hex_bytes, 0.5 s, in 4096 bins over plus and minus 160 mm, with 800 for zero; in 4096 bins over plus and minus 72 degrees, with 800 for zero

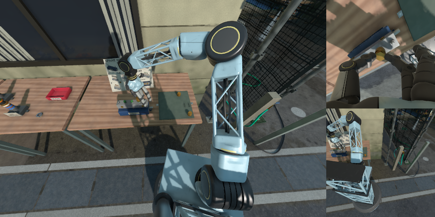R -192 622 547, 0 100 -1, 83 -1 -56, 21, tips 0 -24 175, 30 95 176, 0 20 177, -30 99 175. Base. Camera 1626, 0 82 57, 100 0 0

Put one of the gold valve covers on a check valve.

8028058A1800800800F61800800800800800800800800800800800800800800800
